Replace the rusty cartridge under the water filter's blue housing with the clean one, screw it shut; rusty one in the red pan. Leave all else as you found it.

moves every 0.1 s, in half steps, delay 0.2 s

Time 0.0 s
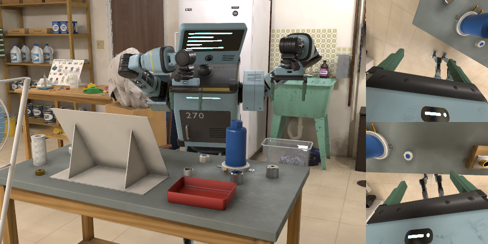C513 R505587682501600500402501518110e440545722 L606575660501600499402501518110e645534726

hold
R500494500e499514490 L500494500
R502478502e498528478 L500478502e497474506
R502460502498500500500e502524476 L500460502498500500500e495456509
R500452500e508512481 L500450502e493448509
R500454500e511504485 L500452500e492450505
R500464500e511500489 L500464498e494454503
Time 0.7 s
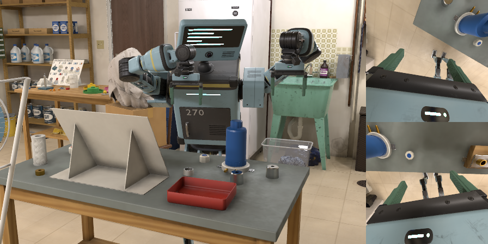C513 R505579682501600499402501518110e440549718 L606567661501600498402501518110e644526728

R500482498502500500500e509508489 L500482498502500500500e496468500
Re505520491 L500500498
R500504498
hold
hold
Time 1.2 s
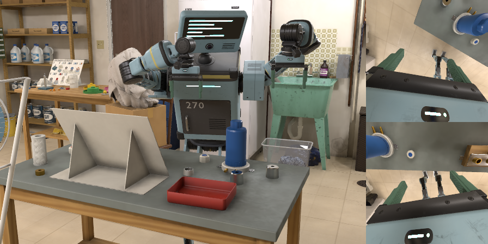C513 R505575682501600500402501518110e442552715 L606563660501600500402501518110e643520728

hold
B503501502
R500500500 B512504509
B525509519
B538514529
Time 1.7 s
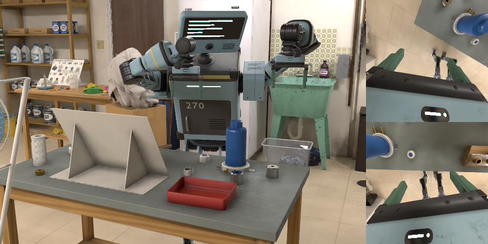C513 R506574680501600500401501517110e443551712 L608562660501600499401501517110e644520727

B548518536
B554521540
B556522541
B554521540
B547518536
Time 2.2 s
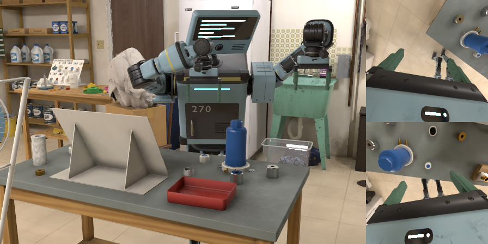C513 R528574650501600500400501503110e461551674 L631563644501600499400501504110e658520716

B537514529
B525509520
B511504509
hold
hold
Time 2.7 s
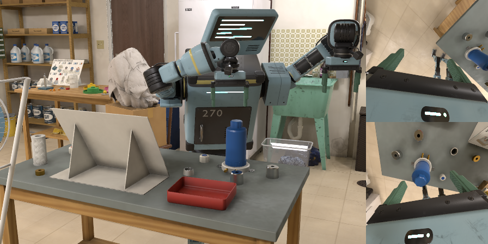C513 R546575631500600501400500494110e477551649 L650563634501600500400500494110e669520709

hold
hold
hold
hold
hold
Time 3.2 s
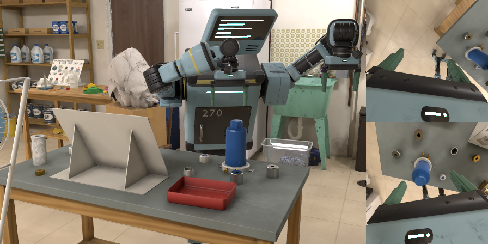C513 R545574632501600500400501494110e477551650 L649563635501600500400501494110e669520709

hold
hold
hold
hold
L504500504500498500500
L511498509500496500500
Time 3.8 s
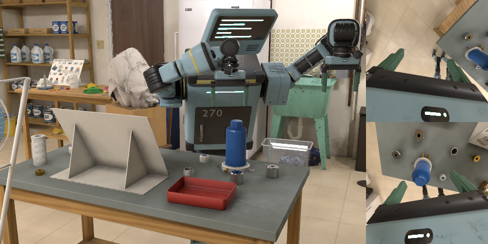C513 R545574632501600500400501494110e477551650 L649563635501600499400501494110e669520709

L517498512500494500500
L522498516498492500500
L528500522498490500500e512502527
L533500527500488500500e513500531
L535500531500486500500e517506535
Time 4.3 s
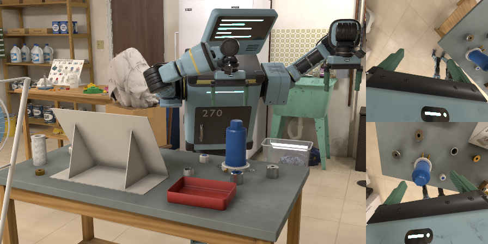C513 R545574632501600500400501494110e477551650 L653563638501600499401501489110e672520714

L537504535500486502500e520510538
L540508539500484504500e522514542
L538510541500482504500e524518544
L538514545500482504500e524524546
L534520547501484506500e526528546
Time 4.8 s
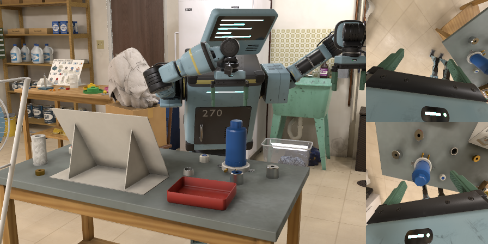C513 R545574632501600500400501494110e477551650 L663564648499600498403499475110e677524725

L530524545501484506500e526534546
L526528544503484508500e526538542
L520536542503484510500e526544540
L512540541503486510500e526548538
L505544538503488512500e525556532
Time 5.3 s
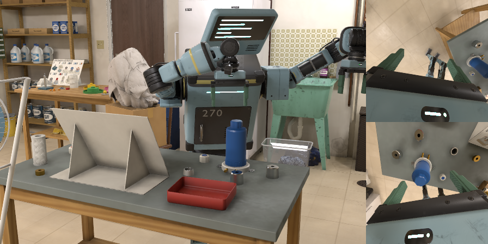C513 R545574632501600500400501494110e477551650 L672571661492600498409492459110e684534737

L497546530503492512500e522556524
L486548525503494512500e520558516
L478548520505496512500e519560510
L469546515505498512500e516560503
L461544510503502512500e513560493
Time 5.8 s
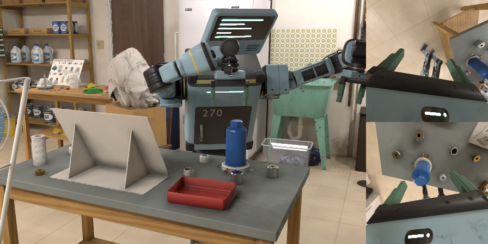C513 R545574632501600500400501494110e477551650 L670584669481598499414483451110e690550743

L454542504503506510500e513564485
L448536501503508508500e510558473
L444532497503510506500e507552465
L439526495502512504500e505550461
L439522495502512502500e502546456
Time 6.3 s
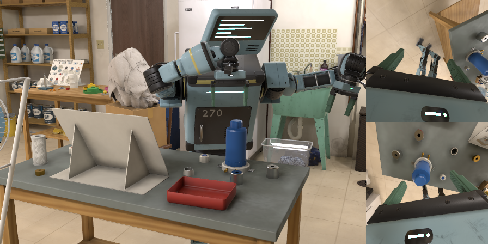C513 R545574632501600500400501494110e477551650 L658594670473596503414477455110e693565739

L437518496500514500500e500538452
L437512496498516498500e498524452
L439508495497516494500e493516446
L441504495497516492500e493514446
L445502497497516492500e491508449
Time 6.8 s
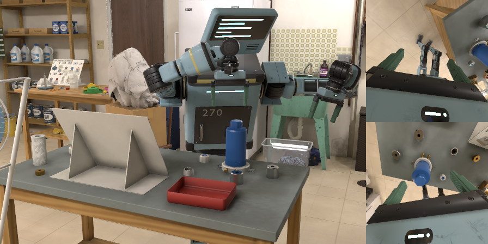C513 R545575632501600500400501494110e477551650 L643599669474596506409478466110e693574726

L450500501497516492500e490498453
L456498502495514490500e488494455
L460498502495512488500e490494459
L464498503495512488500e486492457
L468496503495512490500e487486463
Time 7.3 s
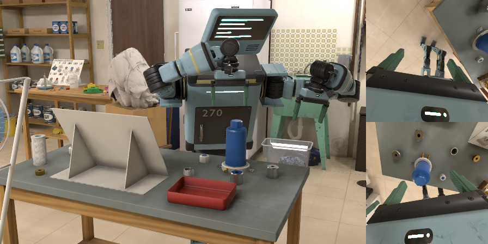C513 R545574632501600500400501494110e477551650 L628599669485599506403486481110e690574712

L474496504495512490500e487488467
L478496504495510490500e487484471
L482498504495508490500e490484477
L484498503495506490500e490484479
L488498503497504492500e492488483
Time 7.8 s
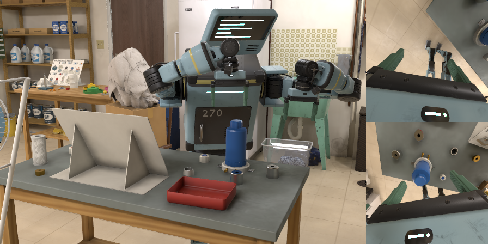C513 R545574632501600500400501494110e477551650 L621598670494600503401494490110e686571703

L492498501497504494500e493488487
L494498501498504496500
hold
hold
hold
